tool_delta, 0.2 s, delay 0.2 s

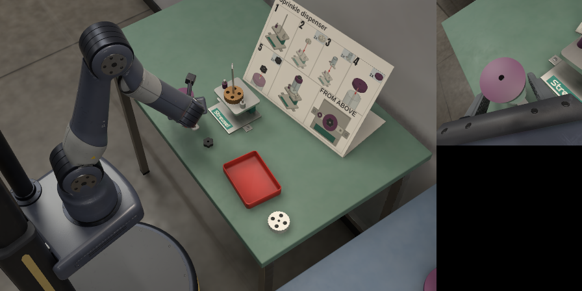R -166 1303 1102, -13 71 70, 98 0 18, 71. Camera 1361, -4 81 59, 100 5 0

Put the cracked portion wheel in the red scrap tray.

R505500465500500500507
